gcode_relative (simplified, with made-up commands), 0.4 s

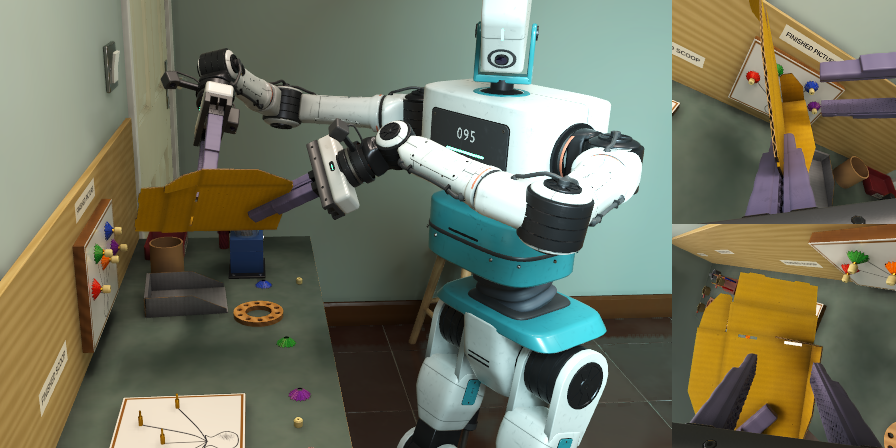R 594 -141 295, 42 66 -62, -9 -65 -75, 61. L 537 -68 255, 68 -56 -47, -23 -77 59, 1. Base. Camera 1097 1022 657, -52 -79 -33, -84 54 2

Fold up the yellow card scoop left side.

T1 G91 G1 X-22.2 Y52.7 Z46.7 A-4.7 B-2.0 C1.0 S60.7
T2 G91 G1 X-3.9 Y27.8 Z-14.7 A12.6 B-5.9 C2.4 S0.3
